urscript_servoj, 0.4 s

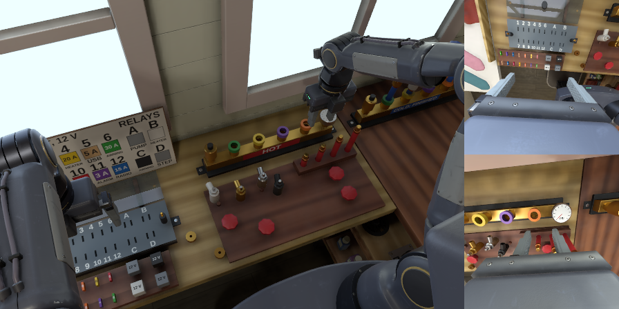R joints -5 33 -5 91 -20 58 11, 505 -232 121, 0 0 -100, 0 -100 0, 44. L joints 1 -5 -8 102 -21 80 -6, 337 350 278, 0 0 -100, 0 -100 0, 110. Torso joints 496. Base. Camera 38 193 884, 49 -19 -85, -35 -94 1
servoj([-0.0814, 0.5764, -0.0929, 1.5838, -0.3539, 1.0134, 0.1979]) # right
rq_move(154) # right
servoj([0.0150, -0.0904, -0.1469, 1.7844, -0.3639, 1.4000, -0.1077]) # left
rq_move(0) # left
set_torso([0.496])
set_base([0.000, 0.000, 0.0000])

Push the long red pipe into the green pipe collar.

servoj([-0.0516, 0.4132, -0.1128, 1.7771, -0.3707, 0.9721, 0.1639]) # right
servoj([0.0150, -0.0879, -0.1470, 1.7826, -0.3638, 1.3995, -0.1076]) # left
set_base([0.000, 0.000, 0.0001])
